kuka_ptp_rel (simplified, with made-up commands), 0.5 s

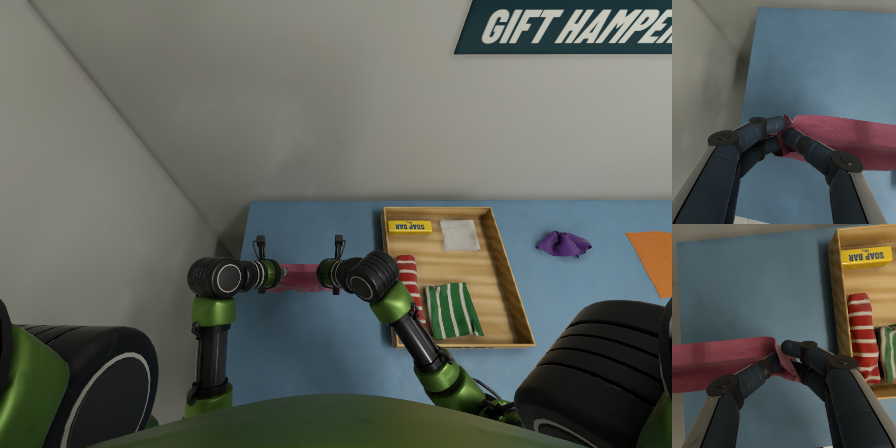R joints -39 -18 134 18 -76 122, 360 -2 284, 39 -2 -92, 0 -100 2, 0, tips 0 -5 143, 12 6 145, -12 5 144. L joints -1 -28 142 32 -90 91, 359 179 283, 38 14 -91, 5 -99 -13, 0, tips 0 6 143, 12 -7 145, -12 -7 145. Torso joints 801. Base. Head 0 60. Camera 101 1 989, 49 0 -87, 0 -100 0

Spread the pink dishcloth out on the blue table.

R: PTP_REL {A1 -7.64, A2 -6.08, A3 2.31, A4 -3.98, A5 4.71, A6 6.83}
L: PTP_REL {A1 -3.63, A2 -8.97, A3 2.62, A4 -3.03, A5 5.95, A6 0.92}
